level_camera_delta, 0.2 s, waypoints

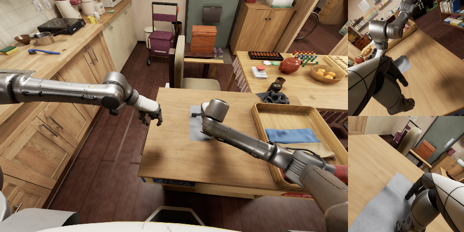R 160 615 479, 0 100 2, 7 -2 100, 33, tips 13 17 134, 16 84 135, 7 47 80, -11 44 71. L -97 516 376, 0 100 0, -100 0 0, 18, tips 15 -27 134, 16 -75 136, 7 -46 80, -11 -44 71. Base. Camera 639, 0 78 63, 100 0 0

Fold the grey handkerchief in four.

R500504499500500500501t500500500i500500500m500500499r500500499 L500500500500500500499t500500500i500500500m500500500r500500500 B500500500
